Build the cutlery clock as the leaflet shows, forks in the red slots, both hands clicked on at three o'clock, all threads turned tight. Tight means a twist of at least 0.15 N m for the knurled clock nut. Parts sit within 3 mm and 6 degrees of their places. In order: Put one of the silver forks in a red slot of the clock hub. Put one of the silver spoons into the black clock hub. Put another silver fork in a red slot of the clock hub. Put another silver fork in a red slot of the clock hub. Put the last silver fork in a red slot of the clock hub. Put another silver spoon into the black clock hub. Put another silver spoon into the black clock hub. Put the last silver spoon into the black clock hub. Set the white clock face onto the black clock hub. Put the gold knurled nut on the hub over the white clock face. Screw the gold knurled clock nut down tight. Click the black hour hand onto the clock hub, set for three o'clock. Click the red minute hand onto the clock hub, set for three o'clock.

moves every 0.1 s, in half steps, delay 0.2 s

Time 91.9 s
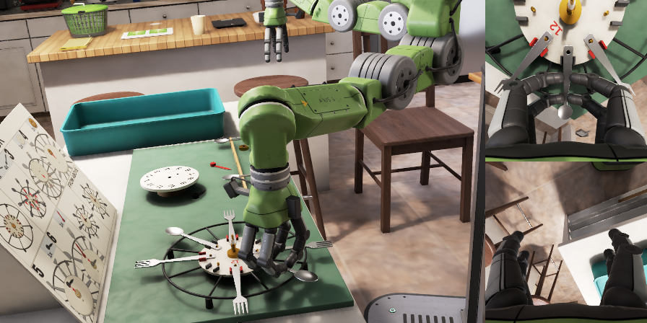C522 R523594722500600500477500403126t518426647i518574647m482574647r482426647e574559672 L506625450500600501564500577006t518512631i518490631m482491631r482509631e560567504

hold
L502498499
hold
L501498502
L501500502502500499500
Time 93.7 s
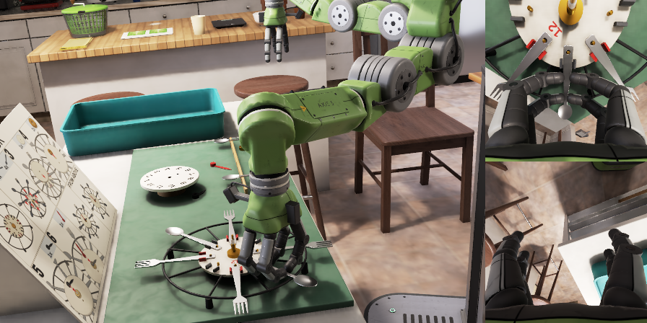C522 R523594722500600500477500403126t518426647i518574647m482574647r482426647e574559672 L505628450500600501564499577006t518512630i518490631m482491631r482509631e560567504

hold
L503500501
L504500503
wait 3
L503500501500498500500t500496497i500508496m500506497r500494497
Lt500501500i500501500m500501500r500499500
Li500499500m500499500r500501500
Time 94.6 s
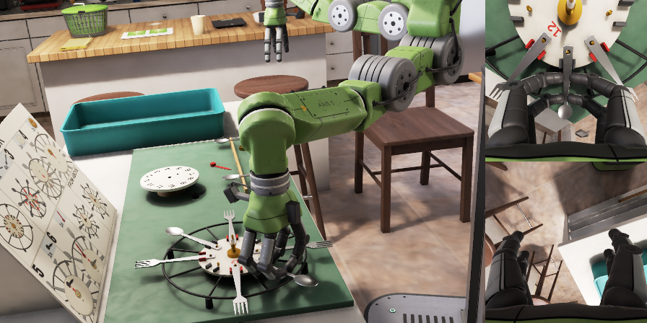C522 R523594722500600500477500403126t518426647i518574647m482574647r482426647e574559671 L506628450500600501564499577006t518512630i518490631m482491631r482509631e560567504

Lt500502500i500498500m500498500r500502500
Lt500503500i500497500m500497500r500503500
L500498500t500503500i500496500m500496500r500504500
Lt500506500i500493500m500491500r500508500
Lt500504500m500493500
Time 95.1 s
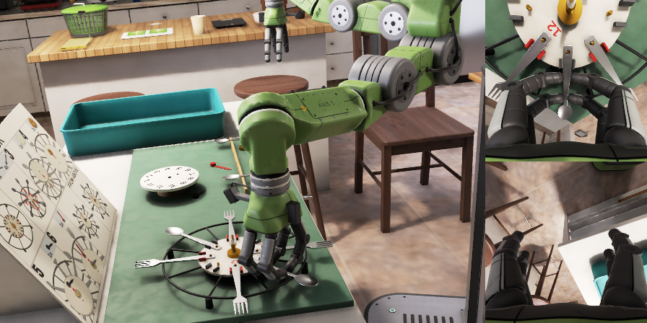C522 R523594722500600500477500403126t518426647i518574647m482574647r482426647e574559672 L506628450500600501563499577010t518514630i518488631m482489631r482511631e560567504

Li500496500
hold
L503490501
L503476501r500500499
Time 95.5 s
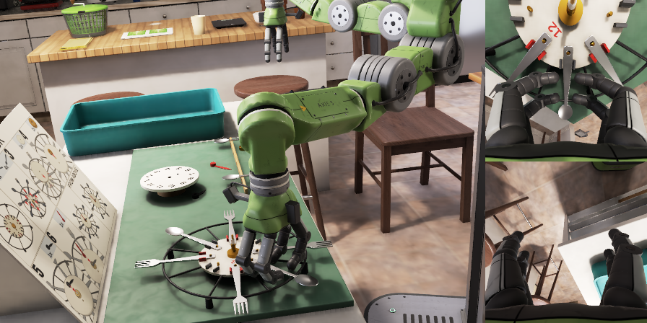C522 R523594722500600500477500403126t518426647i518574647m482574647r482426647e574559672 L506628450500600501563499577021t518519630i518482631m482482631r482518631e560567504

L498460513500510500500
L490450537500526500500
L479452572500550500500
L472462605500574500500
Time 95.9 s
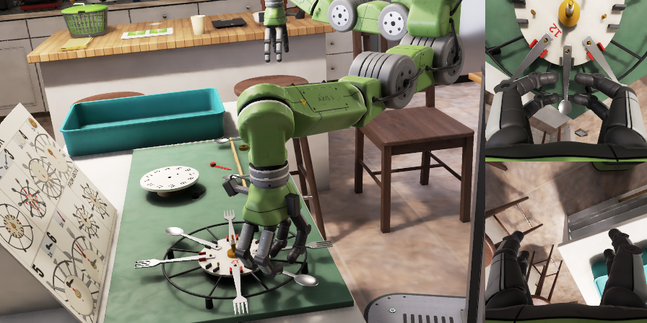C522 R523594722500600500477500403126t518426647i518574647m482574647r482426647e574559671 L505622452500600500567500574021t518519630i518482631m482482631r482518630e560565506

L469476629500590500500e509512561
L471488637500594500500e512518561
L477496641502596499500
L484498642502596499500
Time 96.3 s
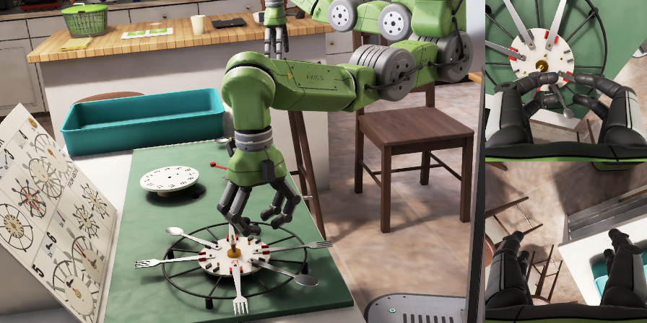C522 R523594722500600500477500403126t518426647i518574647m482574647r482426647e574559671 L499616474500600499595500531021t518519630i518482631m482482631r482518630e563567518

L490500643502596499500
L496500642502594499500
L500502642504592498500
L505502642504592498500
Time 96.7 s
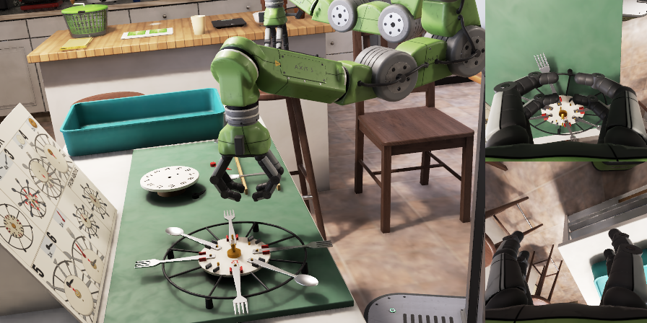C522 R523594722500600500477500403126t518426647i518574647m482574647r482426647e574559671 L495615503500600499594500465021t518519630i518482631m482482631r482518630e568569529

L509504642502590499500
L514508639502588499500
L518516628504578498500
L518522608504566498500
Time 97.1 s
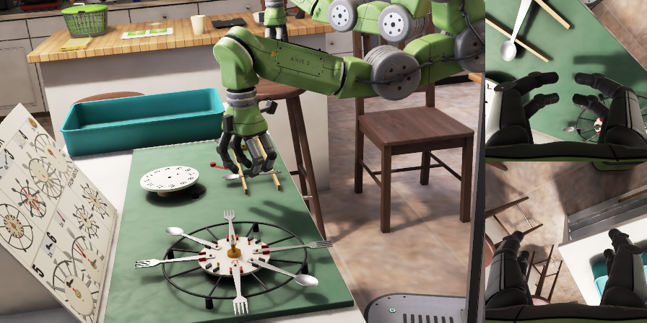C522 R523594722500600500477500403126t518426647i518574647m482574647r482426647e574559671 L496615532500600499554499416021t518519630i518482631m482482631r482518630e572571536

L514524578503548501500
L509526543503528501500
L505520518502512499500
hold
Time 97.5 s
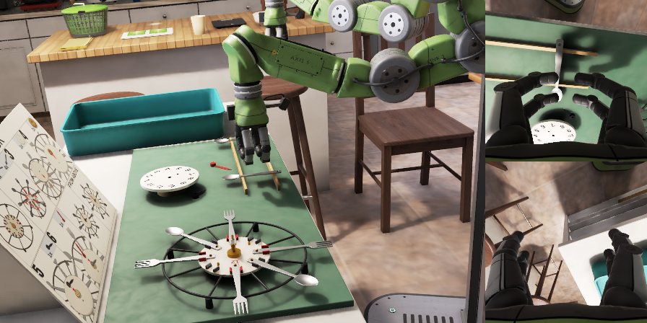C522 R523594722500600500477500403126t518426647i518574647m482574647r482426647e574559671 L499620552500600499515499401021t518519630i518482631m482482631r482518630e574574539

Le494530501
Le496528500
hold
hold
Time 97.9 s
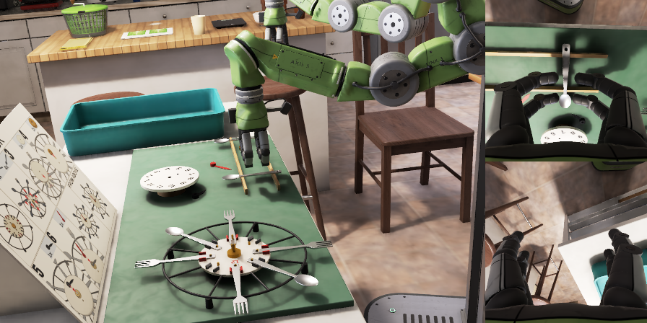C522 R523594722500600500477500403126t518426647i518574647m482574647r482426647e574559671 L499622553500600500512500401021t518519630i518482631m482482631r482518630e573577539

hold
hold
hold
L501500497
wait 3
L502508499
L502516499501500502500
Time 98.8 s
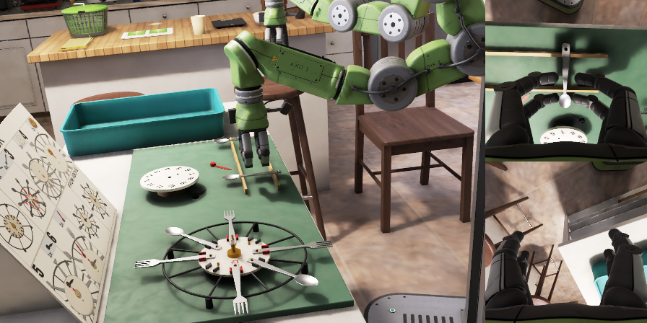C522 R523594722500600500477500403126t518426647i518574647m482574647r482426647e574559671 L499622553500600500512500401021t518519630i518482631m482482631r482518630e573578539

L502528499
L500532500
L499528498
L501518497
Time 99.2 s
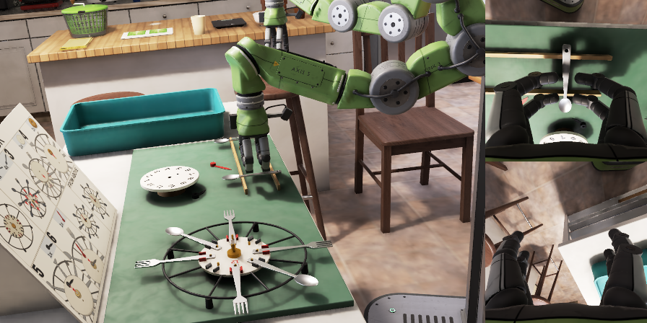C522 R523594722500600500477500403126t518426647i518574647m482574647r482426647e574559671 L499627553500600500512500401021t518519630i518482631m482482631r482518630e574580539

hold
L502502499
hold
L502498499
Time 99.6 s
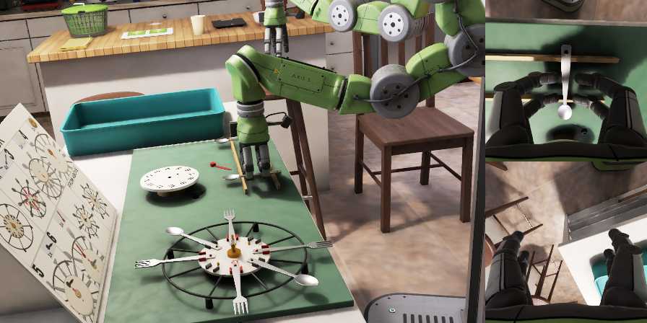C522 R523594722500600500477500403126t518426647i518574647m482574647r482426647e574559671 L499629553500600500512500401021t518519630i518482631m482482631r482518630e574582539

Lt500497500i500503500m500503499r500498500
Lt500495500i500505500m500506499r500495500
Lt500495500i500505500
Lt500496500i500505500m500505500r500495500
Lt500497500i500505500m500505500r500495500
Lt500497500i500505500m500505500r500495500
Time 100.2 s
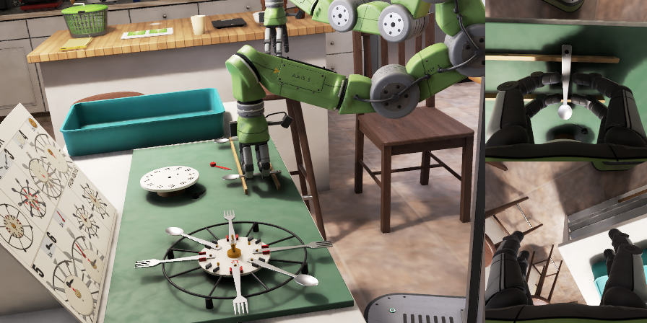C522 R523594722500600500477500403126t518426647i518574647m482574647r482426647e574559671 L499629553500600500512500401012t518514630i518486631m482487630r482514630e574582539

Lt500497500i500505500m500505500r500495500
Lt500501500i500501500m500505500r500495500
Li500501499m500501500r500499500
Lt500497498i500506497m500505497r500495497
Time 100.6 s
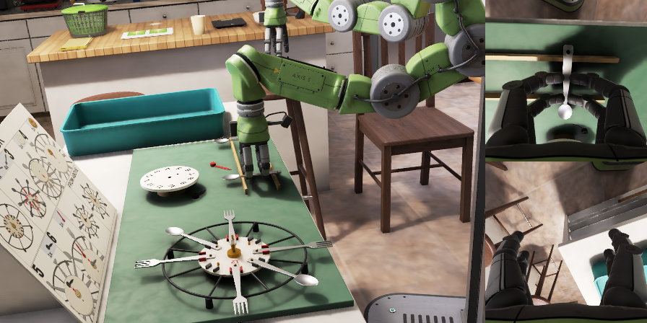C522 R523594722500600500477500403126t518426647i518574647m482574647r482426647e574559671 L499629553500600500512500401006t518512631i518490632m482491631r482509631e574581539

Lt500494496i500510494m500509494r500491494
Lt500491495i500513492m500512492r500487492
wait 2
L502488499t500492495e496502500
L501472497
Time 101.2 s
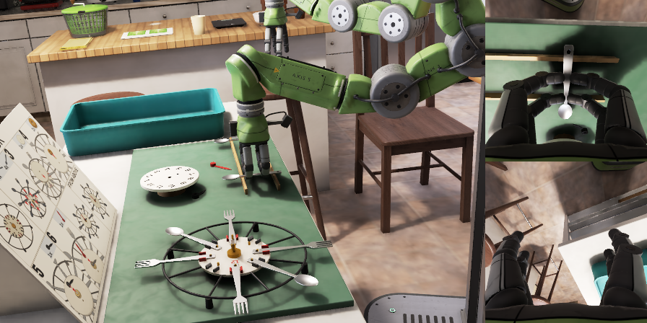C522 R523594722500600500477500403126t518426647i518574647m482574647r482426647e574559672 L499629553500600500512500401006t518512630i518490631m482492631r482509631e574581539

L499446489
L497428477500496500500
L489428449500490500500
L483442421500484500500
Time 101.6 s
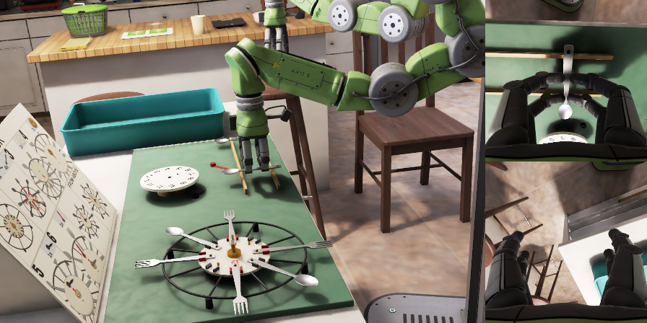C522 R523594722500600500477500403126t518426647i518574647m482574647r482426647e574559671 L499622552499600500512500401006t518512631i518490631m482492631r482509631e573577539

L475466393500478500500
L472484379500474500500
L469496372499474498500
L471498371500474500500
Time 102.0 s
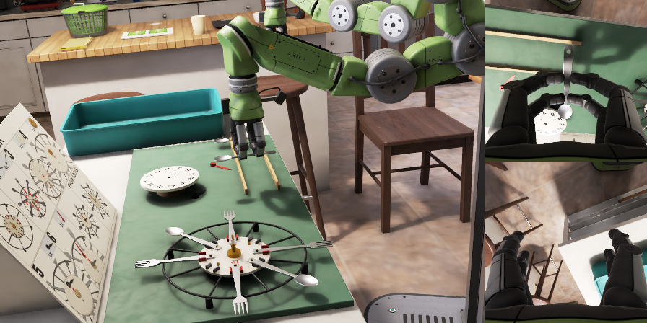C522 R523594722500600500477500403126t518426647i518574647m482574647r482426647e574559672 L495612535499600501525501403005t518512631i518490631m482492631r482509631e568572535

L471498371498474501500
L471500371498472501500
L471500371498472501500
L471500371498474501500
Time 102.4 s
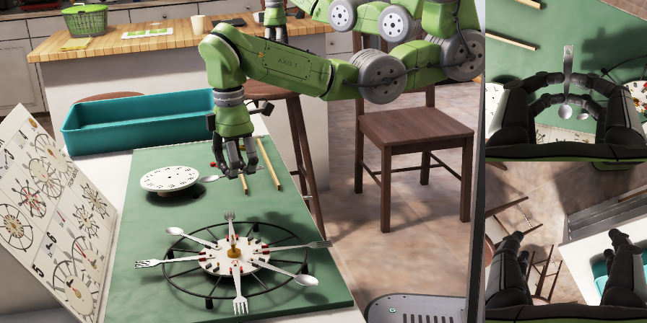C522 R523594722500600500477500403126t518426647i518574647m482574647r482426647e574559671 L488611509500600501542501409005t518512631i518490631m482492631r482509631e559570526

L469498372496474502500
L469498372496474502500
L469500372498472501500
L470502374498474501500
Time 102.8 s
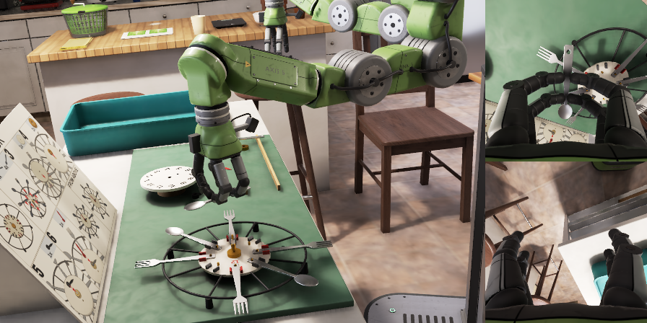C522 R523594722500600500477500403126t518426647i518574647m482574647r482426647e574559671 L482612483501600501559500419005t518512631i518490631m482492631r482509631e548566513

L472510377496474502500
L474522387496476502500
L481538417497482504500
L485550447497490504500
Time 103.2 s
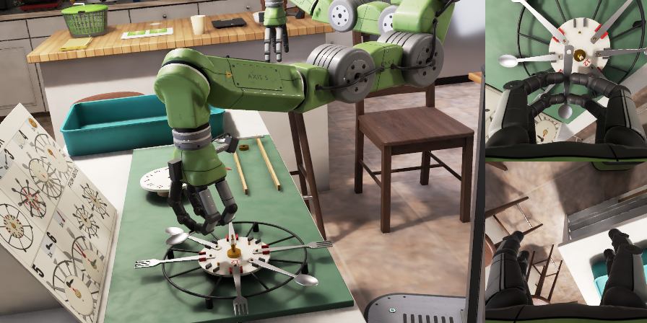C522 R523594722500600500477500403126t518426647i518574647m482574647r482426647e574559671 L476613457501600501573500431005t518512631i518490631m482492631r482509631e538558498

L492550477496496502500
L498536492
L501522502
L501512502
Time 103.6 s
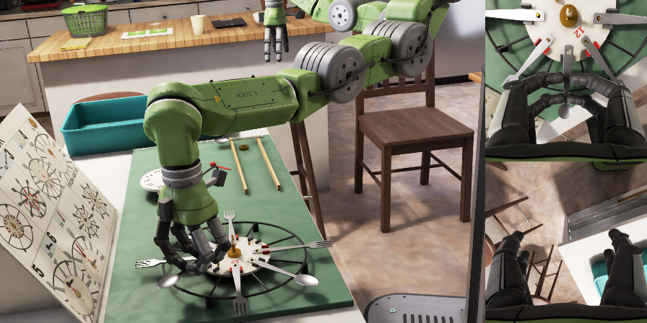C522 R523594722500600500477500403126t518426647i518574647m482574647r482426647e574559671 L474623447501600501577500437005t518512631i518490631m482492631r482509631e535559493

hold
L501500502
hold
hold
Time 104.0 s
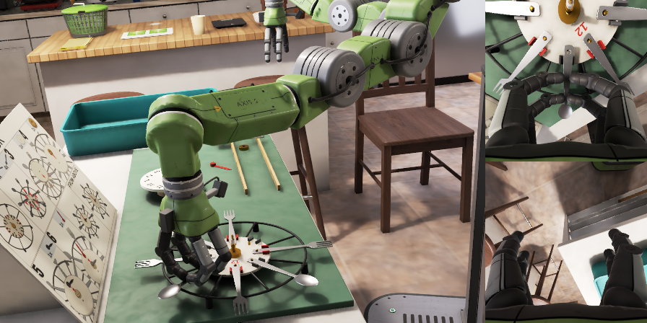C522 R523594722500600500477500403126t518426647i518574647m482574647r482426647e574559671 L473625447500600500577500436005t518512631i518490631m482492631r482509631e535560493

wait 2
L505496504
hold
L502498504
hold
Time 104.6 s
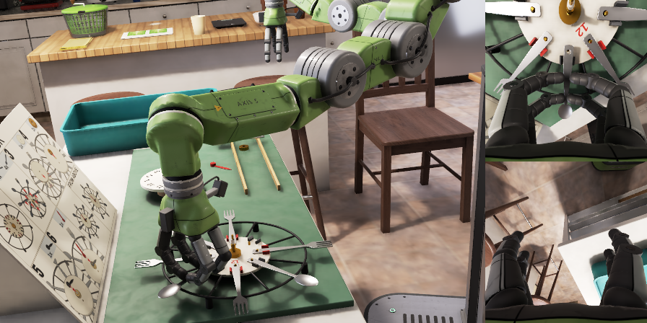C522 R523594722500600500477500403126t518426647i518574647m482574647r482426647e574559671 L474625448500600500577500436005t518512631i518490631m482492631r482509631e536560494

hold
hold
L503500501
L503502501
L503504501
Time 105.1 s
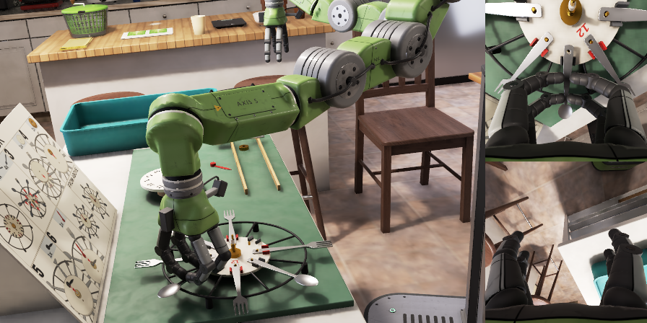C522 R523594722500600500477500403126t518426647i518574647m482574647r482426647e574559671 L473625448500600500577500436005t518512631i518490631m482492631r482509631e535560494

L503506501
L503506501
L503504501
L503504501
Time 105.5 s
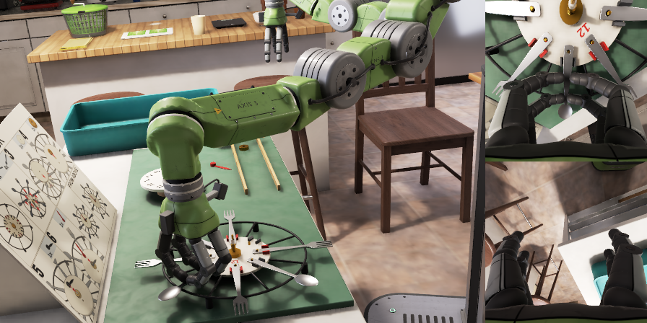C522 R523594722500600500477500403126t518426647i518574647m482574647r482426647e574559671 L473627448500600500577500436005t518512631i518490631m482492631r482509631e535560494

hold
L503502501
hold
hold
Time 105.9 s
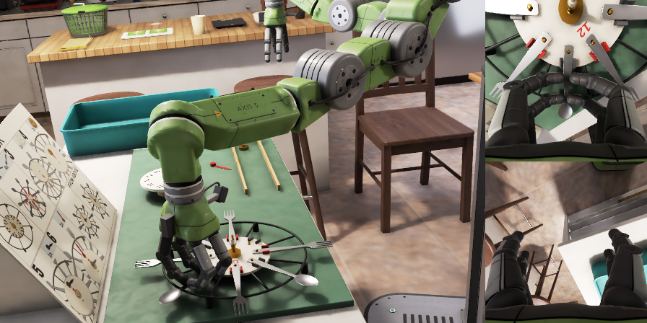C522 R523594722500600500477500403126t518426647i518574647m482574647r482426647e574559671 L473628448500600500577500436005t518512630i518490631m482492631r482509631e535561494

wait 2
L504498503501498502500t500496497i500507496m500506496r500494496
Lt500499500i500501500m500501500r500499500
L503498501500498500500t500501500i500499500m500499500r500501500
Lt500502500i500498500m500498500r500502500
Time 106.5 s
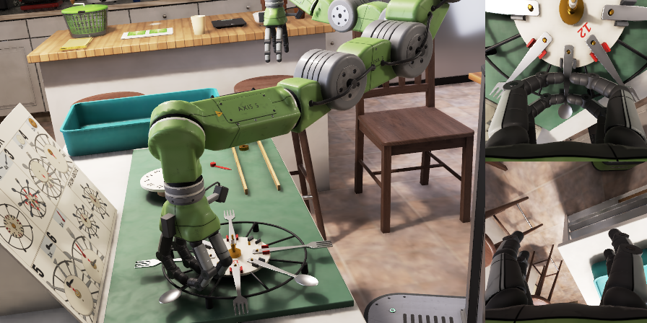C522 R523594722500600500477500403126t518426647i518574647m482574647r482426647e574559671 L473628448500600500578501437006t518512630i518490631m482492631r482509631e536561494

Lt500503500i500497500m500497500r500503500
Lt500506500i500494500m500492500r500507500
Li500493500m500491500r500508500
Lm500493500
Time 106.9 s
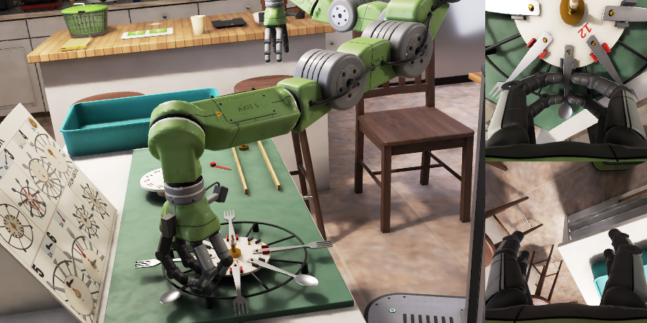C522 R523594722500600500477500403126t518426647i518574647m482574647r482426647e574559671 L473628448500600500578500437012t518515631i518487631m482488631r482512631e535561494

hold
hold
L501490502
L501476502
L504462516500502500500
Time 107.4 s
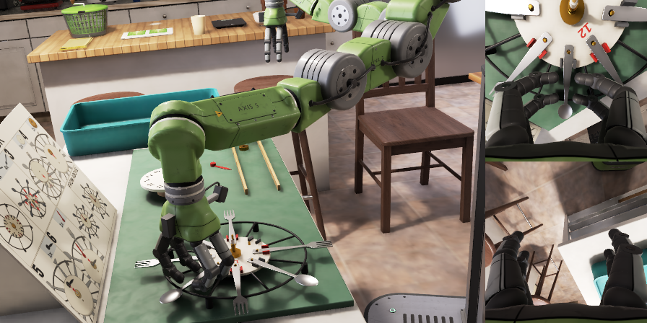C522 R523594722500600500477500403126t518426647i518574647m482574647r482426647e574559671 L473628448500600500578500437021t518519631i518482631m482481631r482519631e535561494

L508456541500504500500
L511460576500510500500e522524550
L514468608500514500500e526536563
L516480629502518499500
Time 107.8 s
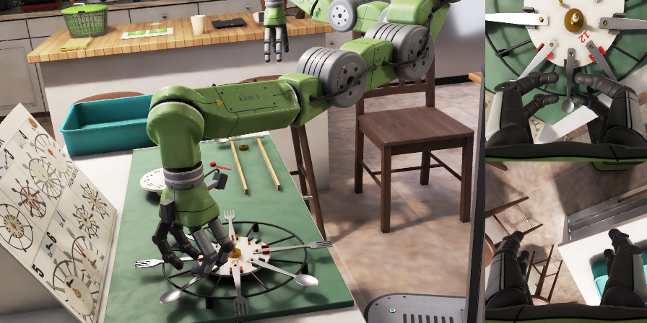C522 R523594722500600500477500403126t518426647i518574647m482574647r482426647e574559671 L474620453500600500577500436021t518519631i518482631m482481631r482519631e538562499

L518490637502518499500
L519496639502518499500
L518498637502518499500
L517500636502518499500
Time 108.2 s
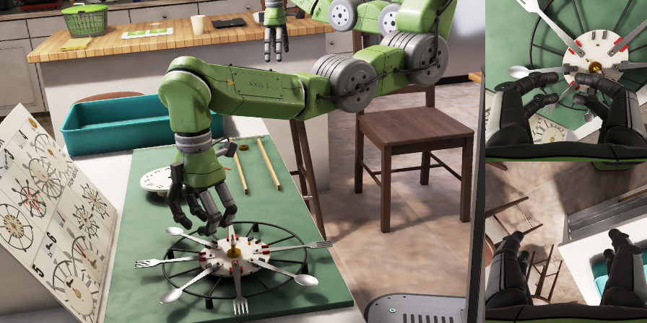C522 R523594722500600500477500403126t518426647i518574647m482574647r482426647e574559671 L477617479499600499569500427021t518519631i518482631m482481631r482519631e547569515

L516500638502518499500
L516500638501520497500
L516500638504520498500
L516500638504518498500e521504548
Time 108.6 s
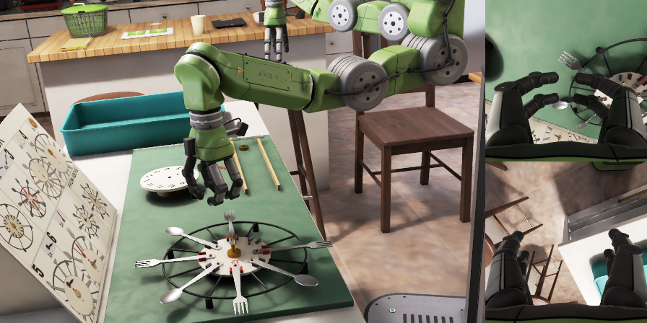C522 R523594722500600500477500403126t518426647i518574647m482574647r482426647e574559671 L480617506499600499559500419021t518519631i518482631m482481631r482519631e554571527

L517500636502518499500e517506545
L517502636502518499500e513504543
L518500637502518499500
L518500637502518499500
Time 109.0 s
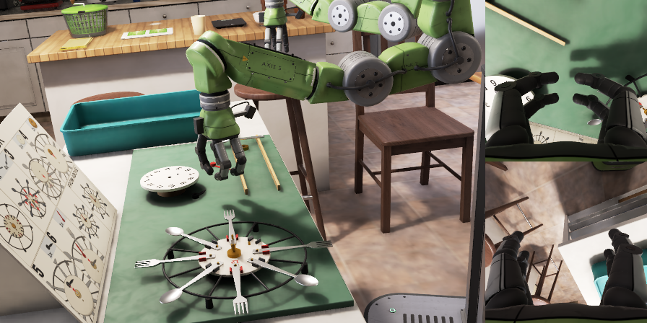C522 R523594722500600500477500403126t518426647i518574647m482574647r482426647e574559671 L483617534499600499548499412021t518519631i518482631m482481631r482519631e559572537

L518500637502520499500
L515500637502518499500
L517500636502518499500
L517500636503518501500
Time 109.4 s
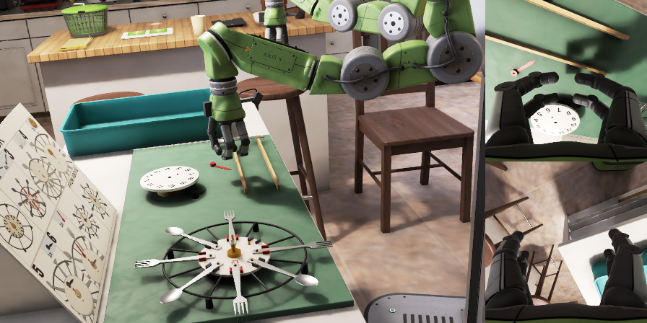C522 R523594722500600500477500403126t518426647i518574647m482574647r482426647e574559671 L486617562500600499536499407021t518519631i518482631m482481631r482519631e559571545

L516500634503518501500e481494555
Re498498501 L515502632503518501500e477496560
L517506631502518499500
L517512618502516499500
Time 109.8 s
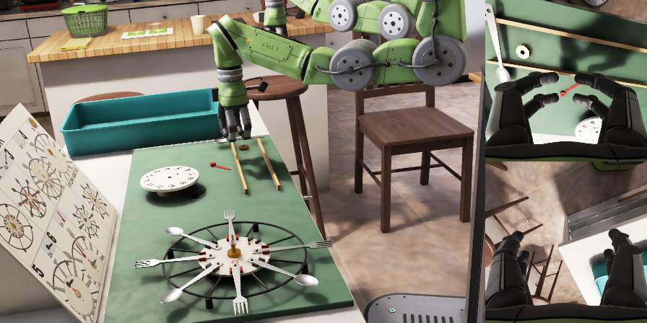C522 R523594722500600500477500403126t518426647i518574647m482574647r482426647e574559671 L489617590500600499524499403021t518519631i518482631m482481631r482519631e556569557

L512520595503514501500
L508524563503510501500
L504524534
L504516512503502501500
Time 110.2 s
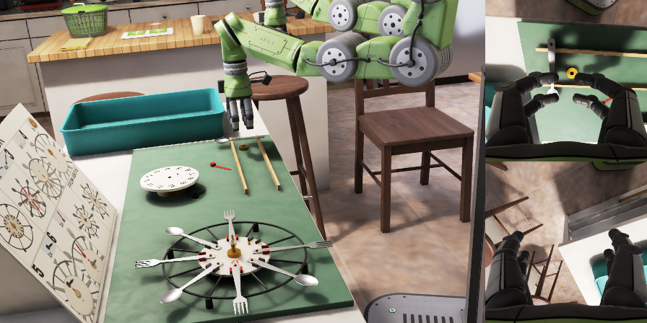C522 R523594722500600500477500403126t518426647i518574647m482574647r482426647e574559671 L492620613500600499513499401021t518519631i518482631m482481631r482519631e552568567

hold
L501500497
hold
hold
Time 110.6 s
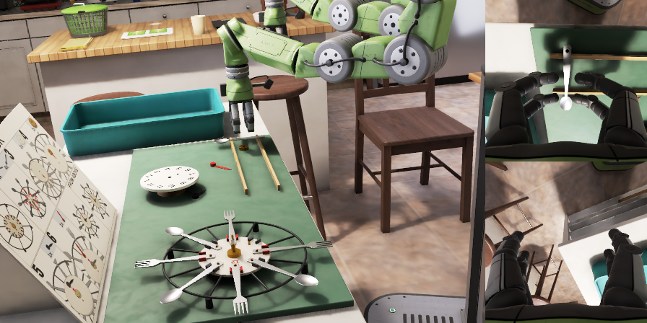C522 R523594722500600500477500403126t518426647i518574647m482574647r482426647e574559671 L492623616500600500511500401021t518519631i518482631m482481631r482519631e552569568

hold
hold
L502500495
hold
hold
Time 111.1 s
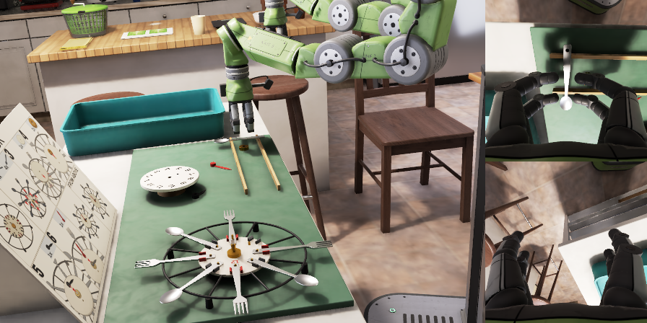C522 R523594722500600500477500403126t518426647i518574647m482574647r482426647e574559671 L492623616500600500511500401021t518519631i518482631m482481631r482519631e552569568

L501498497
hold
L501500497
L501512497
L499524498
L499528498500498500500
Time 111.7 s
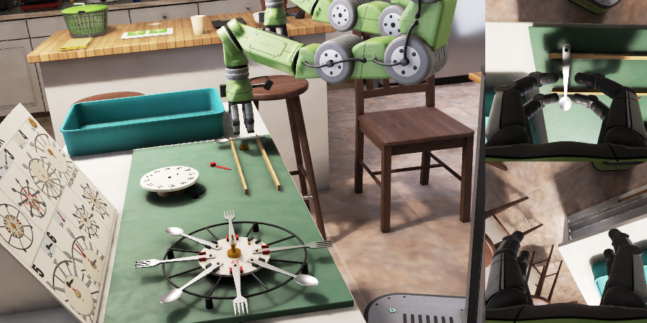C522 R523594722500600500477500403126t518426647i518574647m482574647r482426647e574559671 L492624616500600500511500401021t518519631i518482631m482481631r482519631e552569568

L501522497
L501512497
L501504497
hold
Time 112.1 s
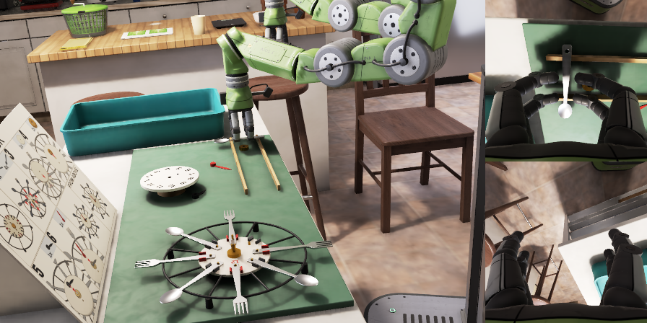C522 R523594722500600500477500403126t518426647i518574647m482574647r482426647e574559671 L492629616500600500512500401021t518519631i518482631m482481631r482519631e552571568

hold
Lt500496500i500503500m500503500r500497500
Lt500493500i500505500m500506500r500494500
Lt500494500i500505500
Lt500496500i500505500m500506500r500494500
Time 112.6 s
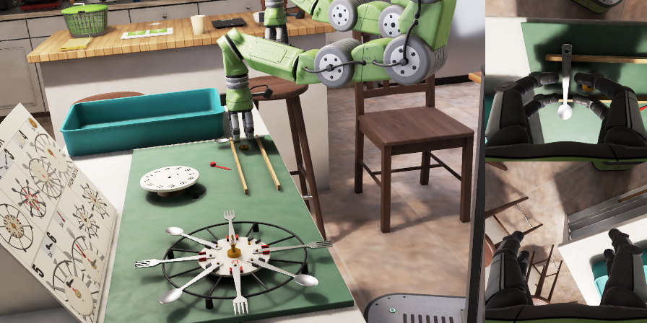C522 R523594722500600500477500403126t518426647i518574647m482574647r482426647e574559671 L491629616500600500512500401015t518515631i518484631m482484631r482516631e552571568

Lt500498500i500505499m500506499r500494499
Lt500498500i500505500m500506500r500494500
Lt500497500i500505500m500505500r500494500
Lt500501500i500500499m500502500r500495500
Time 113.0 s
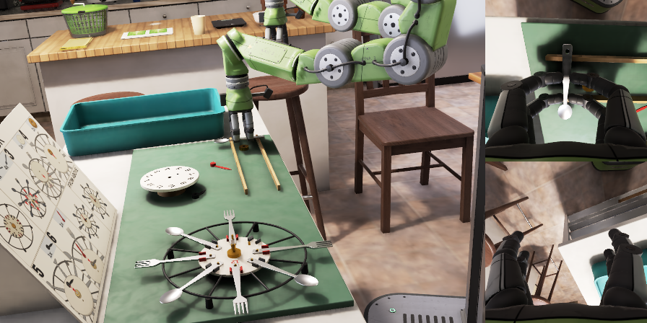C522 R523594722500600500477500403126t518426647i518574647m482574647r482426647e574559671 L491629616500600500512500401006t518511631i518489631m482491631r482509631e552571568

Lt500498498i500505497m500504497r500495497
Lt500497497i500506496m500506496r500494495
hold
Li500506497m500507496
